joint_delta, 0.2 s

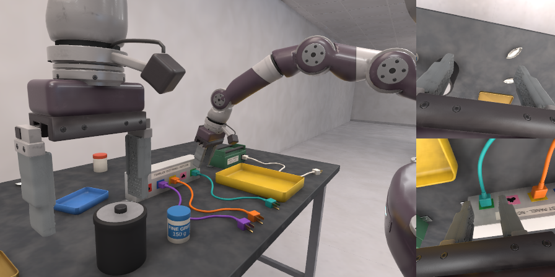R joints -9 56 8 58 -4 38 11, 667 -101 79, 33 1 -94, -2 100 0, 40. L joints 35 21 8 96 0 55 -35, 395 421 200, 0 0 -100, 0 100 0, 94. Torso joints 718. Base. Camera 148 557 321, 59 -78 -19, -79 -61 3

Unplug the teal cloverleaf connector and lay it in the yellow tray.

R503545492461501500496500 B500500500
